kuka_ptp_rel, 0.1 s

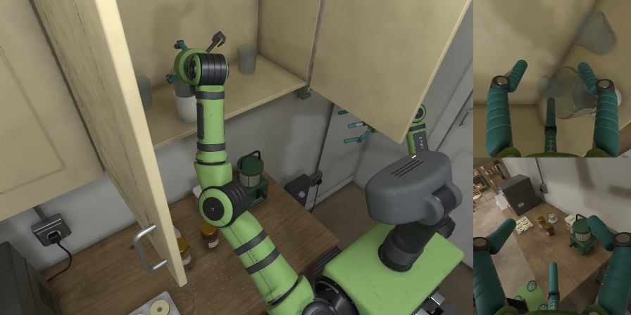R joints 22 54 29 105 -63 86 -51, 445 -318 508, 50 84 -21, 85 -43 31, 102. L joints 114 9 -35 47 -141 83 -17, 688 136 774, 91 -16 -37, -33 -82 -47, 79. Torso joints 928. Camera -23 464 1166, 59 -42 -69, -58 -81 0

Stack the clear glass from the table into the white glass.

R: GRIP(102.0)
L: PTP_REL {A1 -0.06, A2 0.06, A3 0.05, A4 -0.07, A5 0.04, A6 -0.11, A7 -0.07}
L: GRIP(102.0)
